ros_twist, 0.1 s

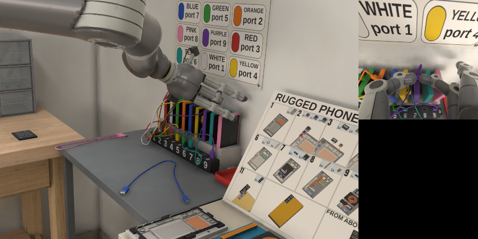R 767 -251 189, 80 -34 -49, -38 -93 2, 4, tips 0 -16 158, 30 100 175, 0 12 160, -30 99 175. Base. Camera -263 -810 473, 80 53 -29, 56 -83 4

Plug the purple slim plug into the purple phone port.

twist: {linear: {x: -0.033, y: 0.009, z: 0.027}, angular: {x: 0.00, y: 0.00, z: 0.00}}
gripper: {position: 0.000}
thumb: {thumb_x: 0.000, thumb_y: 0.000, thumb_z: 0.000}
index: {index_x: 0.000, index_y: 0.000, index_z: 0.000}
middle: {middle_x: 0.000, middle_y: 0.000, middle_z: 0.000}
ring: {ring_x: 0.000, ring_y: -0.012, ring_z: 0.005}
cmd_vel: {linear: {x: 0.000, y: 0.000}, angular: {z: 0.00}}
